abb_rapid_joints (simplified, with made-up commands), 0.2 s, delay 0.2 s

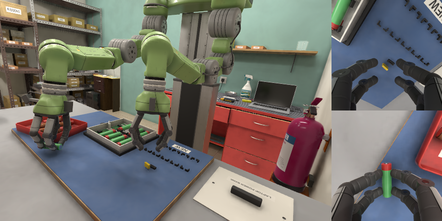R joints -14 48 17 24 151 96 -48, 703 -39 48, 16 4 -99, -82 -55 -15, 11, tips 19 -14 146, 18 14 146, -18 14 146, -18 -14 146. L joints -1 -11 76 41 41 -127 -9, 545 211 85, 9 7 -99, -60 80 0, 31, tips 19 24 146, 18 -24 146, -18 -24 147, -18 24 147. Torso joints 702. Base. Camera 878 488 314, -78 -55 -28, -59 80 9
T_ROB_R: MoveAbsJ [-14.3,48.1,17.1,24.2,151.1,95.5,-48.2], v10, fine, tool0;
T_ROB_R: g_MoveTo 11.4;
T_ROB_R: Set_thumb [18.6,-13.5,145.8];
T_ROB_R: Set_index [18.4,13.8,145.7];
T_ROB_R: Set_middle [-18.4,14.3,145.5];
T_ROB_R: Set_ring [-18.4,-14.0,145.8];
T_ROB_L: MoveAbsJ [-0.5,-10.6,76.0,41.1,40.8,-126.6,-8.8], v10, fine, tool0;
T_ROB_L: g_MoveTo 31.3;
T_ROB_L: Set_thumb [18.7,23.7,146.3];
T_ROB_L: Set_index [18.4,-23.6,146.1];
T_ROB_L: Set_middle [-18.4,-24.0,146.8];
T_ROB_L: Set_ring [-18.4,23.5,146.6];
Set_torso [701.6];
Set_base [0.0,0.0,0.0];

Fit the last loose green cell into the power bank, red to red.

T_ROB_R: MoveAbsJ [-14.3,47.0,20.0,24.8,149.7,98.8,-49.7], v60, fine, tool0;
T_ROB_R: g_MoveTo 0.0;
T_ROB_R: Set_thumb [18.6,-1.7,140.9];
T_ROB_R: Set_index [18.4,-4.3,137.6];
T_ROB_R: Set_middle [-18.4,-2.3,138.0];
T_ROB_R: Set_ring [-18.4,3.9,138.0];
T_ROB_L: MoveAbsJ [-0.6,-10.0,75.7,40.6,38.4,-125.0,-4.1], v20, fine, tool0;
T_ROB_L: g_MoveTo 31.7;
T_ROB_L: Set_thumb [18.7,23.8,146.3];
T_ROB_L: Set_index [18.4,-24.3,146.1];
T_ROB_L: Set_middle [-18.4,-24.3,146.6];
T_ROB_L: Set_ring [-18.4,24.0,146.4];
Set_base [0.0,0.1,0.0];
